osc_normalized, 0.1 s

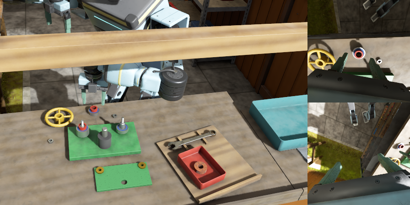R 347 -112 1124, 0 0 -100, 0 100 0, 110. L 425 179 932, 1 0 -100, -63 77 -1, 64. Base. Camera 1189 995 1848, -64 -44 -63, -62 78 10

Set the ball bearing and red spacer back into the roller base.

[0.000, 0.000, 0.000, 0.000, 0.000, 0.000, -1.00, 0.000, 0.002, -0.036, 0.000, 0.000, 0.000, -0.17, 0.000, 0.000, 0.000]
